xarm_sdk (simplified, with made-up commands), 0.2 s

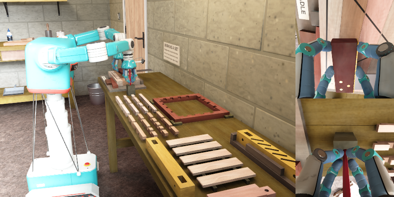R 488 -239 87, 6 -4 -100, -59 -80 -1, 13, tips 0 -12 123, 12 0 123, 0 15 123, -14 0 122. L 447 61 95, -3 1 -100, 50 86 0, 50, tips 0 32 122, 33 0 122, 0 -32 122, -32 0 122. Base. Camera 319 -1863 508, 16 94 -31, 99 -17 -2
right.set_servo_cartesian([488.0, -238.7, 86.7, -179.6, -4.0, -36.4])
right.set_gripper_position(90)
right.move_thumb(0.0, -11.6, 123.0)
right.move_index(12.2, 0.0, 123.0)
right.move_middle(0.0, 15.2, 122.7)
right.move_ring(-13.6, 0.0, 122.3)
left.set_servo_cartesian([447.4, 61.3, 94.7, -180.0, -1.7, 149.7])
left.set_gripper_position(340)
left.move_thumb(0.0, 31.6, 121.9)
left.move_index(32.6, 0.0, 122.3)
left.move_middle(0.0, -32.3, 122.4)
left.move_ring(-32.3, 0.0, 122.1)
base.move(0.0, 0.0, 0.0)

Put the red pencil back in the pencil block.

right.set_servo_cartesian([487.6, -238.9, 98.2, -179.6, -4.0, -36.4])
right.set_gripper_position(294)
right.move_thumb(0.0, -27.6, 122.9)
right.move_index(28.0, 0.0, 123.0)
right.move_middle(0.0, 29.2, 122.7)
right.move_ring(-27.6, 0.0, 123.3)
left.set_servo_cartesian([493.2, 87.3, 98.2, -179.9, -1.2, 154.2])
left.set_gripper_position(239)
left.move_thumb(0.0, 3.6, 107.9)
left.move_index(-8.4, 3.0, 97.3)
left.move_middle(4.0, 6.7, 99.4)
left.move_ring(6.7, 3.0, 99.1)
